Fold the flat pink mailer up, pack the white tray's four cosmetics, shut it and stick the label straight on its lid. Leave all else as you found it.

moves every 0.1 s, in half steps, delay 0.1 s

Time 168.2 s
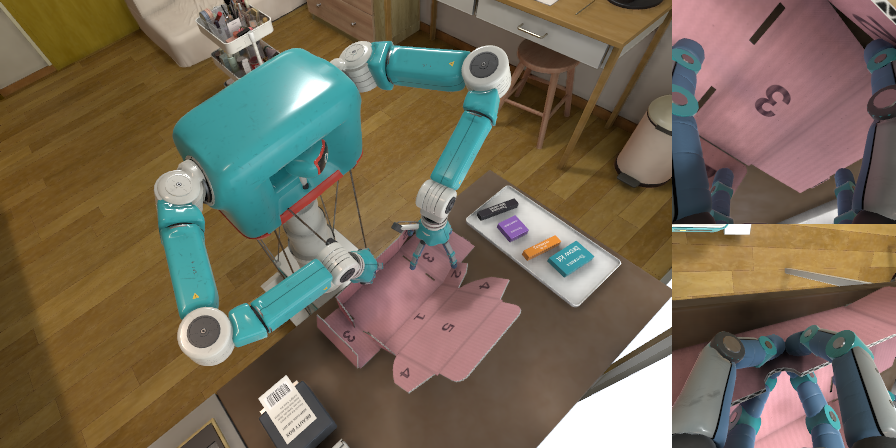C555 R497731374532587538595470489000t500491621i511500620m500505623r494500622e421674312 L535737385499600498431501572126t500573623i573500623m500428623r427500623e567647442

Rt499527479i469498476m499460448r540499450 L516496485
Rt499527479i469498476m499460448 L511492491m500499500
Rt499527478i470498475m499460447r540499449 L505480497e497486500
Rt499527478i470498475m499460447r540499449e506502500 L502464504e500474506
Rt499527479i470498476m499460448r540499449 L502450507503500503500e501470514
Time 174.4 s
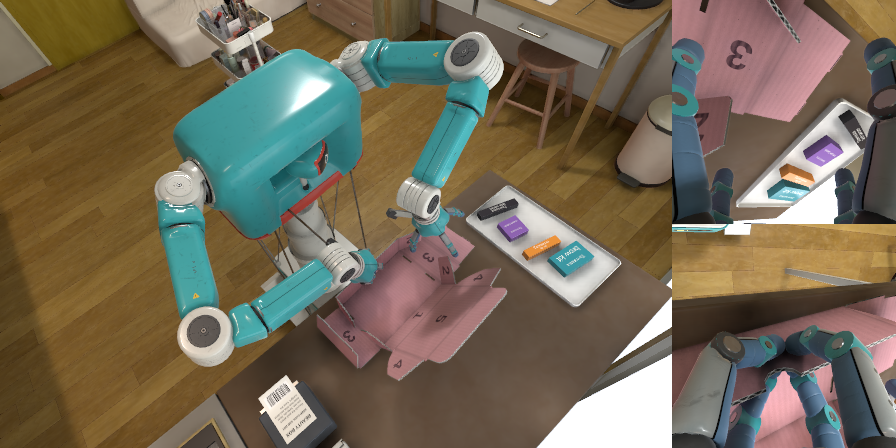C555 R497731374532587538595470489000t500491621i511500621m500505623r494500622e422673312 L538718388518598512461495592126t500573623i573500623m500428623r427500623e563632442

Rt497526480i474496481 L510498506466560532500
Rt497526480i474496481 L507508501460560524500
Rt497526480i474496481 L506512500456560520500
Rt497525480i474496481 L505514497454560518500
Rt497525480i474496481 L505516497453562520500
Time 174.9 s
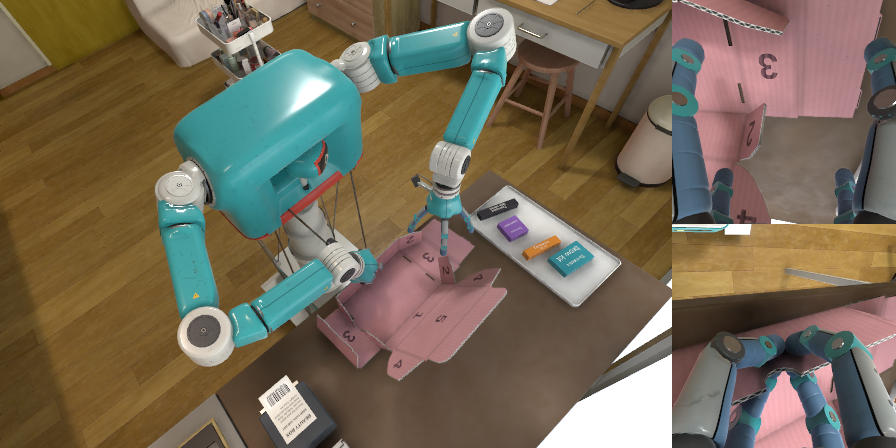C555 R497731374532587538595470489000t500491621i511500621m500505623r494500622e422673312 L541719388489596474514527595126t500573623i573500623m500428623r427500623e574641467

Rt497525480i474496481 L507516495454562518500
Rt497525480i474496481 L508516494456558517500
Rt497525480i474496481 L507514495458554514500e508590545
Rt497525480i474496481 L505510497467542510500e503590535
Rt497525480i474496481 L503506500481526507500
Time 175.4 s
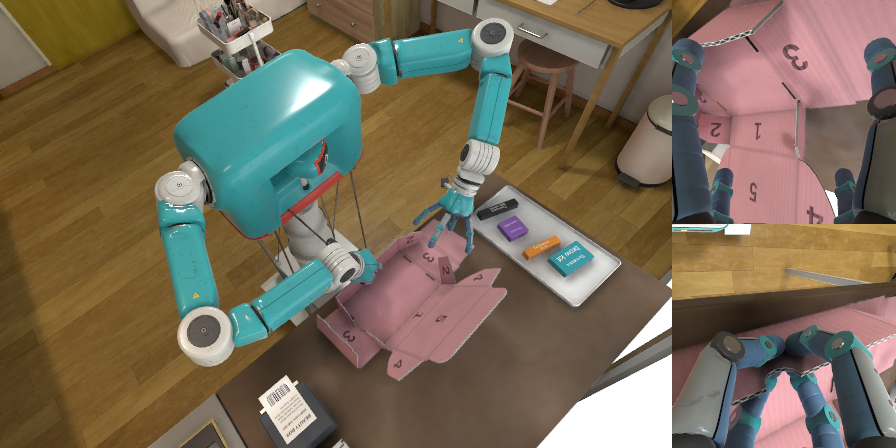C555 R497731374532587538595470489000t500491621i511500621m500505623r494500622e422673312 L542723387458578454547563562126t500573623i573500623m500428623r427500623e578657480

Rt497525480i474496481 L499504499490514502500
Rt497525480i474496481 L499500499
Rt497525481i474496482
Rt497525481i474496482
Rt497525481i474496482
Rt497525481i474496482
Rt497525481i474496482 Li501500500r499500499
Rt497525481i474496482 Li508500497r493500496
Rt497525481i474496482 Li514500493r485500492
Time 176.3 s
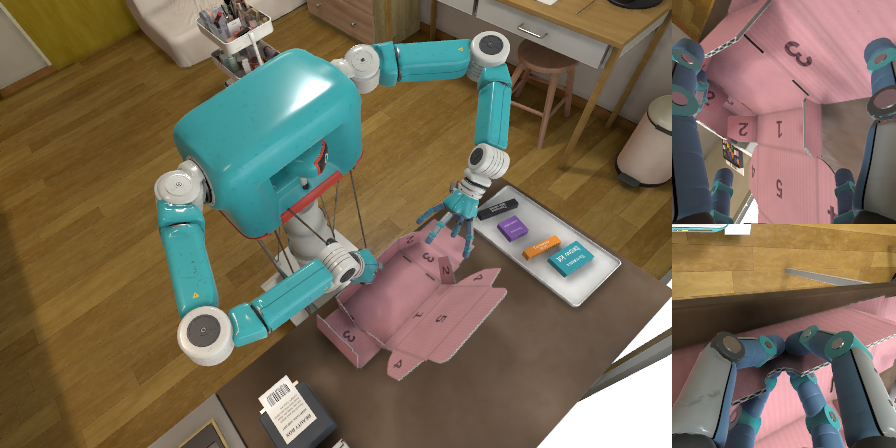C555 R497731374532587538595470490000t500491621i511500621m500505623r494500622e422673312 L542724387450572452552570550126t500573623i573500623m500428623r427500623e578665482

Rt497525481i474496482 Li520500487r486500492
Rt497525481i474496482 Li516500489r485500491
Rt497525481i474496482 Li512500491r489500492
Rt497525481i474496482 Lr491500493
Rm500462454r539500439
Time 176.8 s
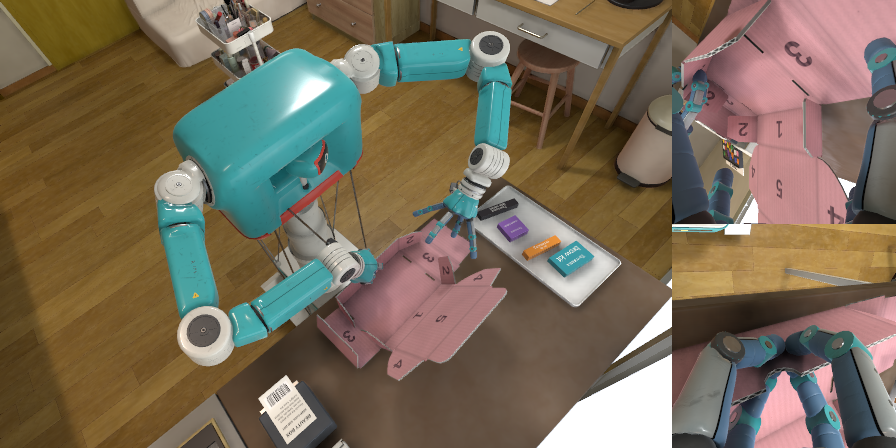C555 R497731374532587538595470490000t500491621i511500621m500505623r494500622e422673312 L542724387450572452552570550126t500573623i595500610m500428623r407500611e578665482

Rr538500439 Lr497500497
Lt500491500m500508500r498500498
L499498499t500488500m500512500
Rr539500440 L497500497t500489500m500511500
Rm500461454 L498500496t500491499m500510499
Rt497525481i474496482 L498502496t500493500m500511500
